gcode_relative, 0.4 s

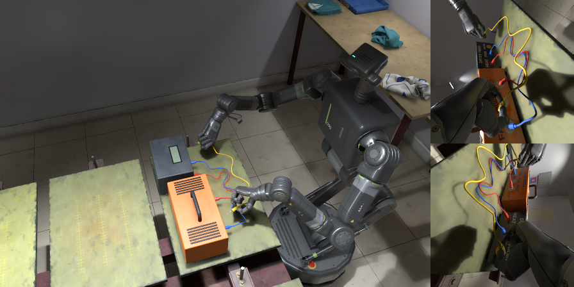R 602 -200 79, 64 -18 -75, 26 97 -2, 2, tips 19 34 107, 18 57 108, 6 45 63, -10 43 56, -22 42 51. L 549 172 80, 62 24 -74, -35 94 1, 2, tips 18 -35 106, 18 -58 108, 7 -45 63, -10 -43 56, -22 -42 51. Base. Camera 824 905 1286, -17 -66 -73, -97 25 1

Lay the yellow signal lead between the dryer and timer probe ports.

T1 G91 G1 X19.0 Y4.6 Z4.2 A0.4 B0.1 C12.6 S0.0
T1 M100 (thumb) -1.5 -7.1 5.1
T1 M100 (index) -1.1 6.0 4.0
T1 M100 (middle) 0.0 0.0 -1.1
T2 G91 G1 X18.2 Y-14.2 Z4.8 A-0.6 B0.3 C-13.9 S0.0
T2 M100 (thumb) -0.9 3.1 2.1
T2 M100 (index) -1.0 -1.9 2.1
